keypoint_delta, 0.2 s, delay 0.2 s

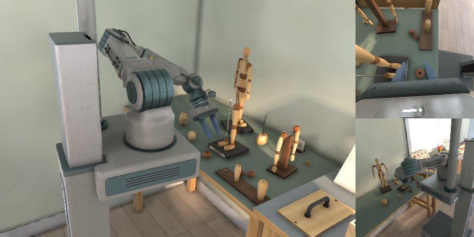R 173 590 1165, 42 79 -45, -73 1 -68, 46. Base. Camera 703, 2 41 91, 100 -4 0

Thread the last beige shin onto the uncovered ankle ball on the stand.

R527500411485500475471500493 B500500500
